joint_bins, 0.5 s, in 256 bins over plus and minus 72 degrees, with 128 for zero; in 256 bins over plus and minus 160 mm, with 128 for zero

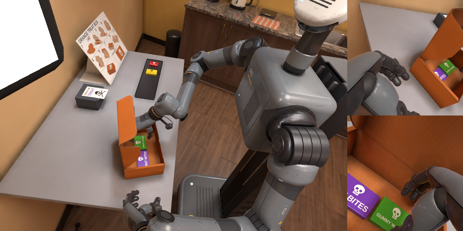R joints 38 42 -71 116 13 -69 70, 500 -12 61, 1 0 -100, 96 28 1, 61, tips 17 9 124, 27 84 125, 6 88 124, -16 90 121. L joints -5 21 21 117 73 -98 20, 427 278 127, -33 -74 -59, -94 18 29, 60, tips 17 -8 124, 27 -85 125, 6 -85 124, -16 -85 121. Torso joints 713. Base. Camera 400 525 804, -4 -69 -73, -99 -7 12

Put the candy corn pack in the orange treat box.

123 148 135 158 133 118 129 184 128 125 128 128 131 128 128 128 128 128 128 128 128 128 128 128 128 128 128 159 128 128 128 128 128 128 128 128 128 128 128 128 128 128 128 128
